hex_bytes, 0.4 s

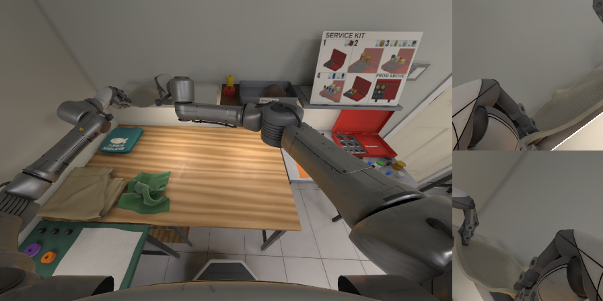R -284 349 648, -35 82 46, -50 -57 65, 0, tips 17 42 135, 25 55 136, 11 61 137, -11 52 132. L -487 396 667, 9 74 66, -10 67 -74, 6, tips 16 -37 134, 26 -59 137, 7 -61 137, -11 -57 131. Base. Head 0 48. Camera 737, 0 75 66, 100 0 0

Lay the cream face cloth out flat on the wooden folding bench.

800800800800800800FFF8008008008008008008008008008008008008048107E4800800800FFF8067A17FF8027E5807800800800800828801800800800800800
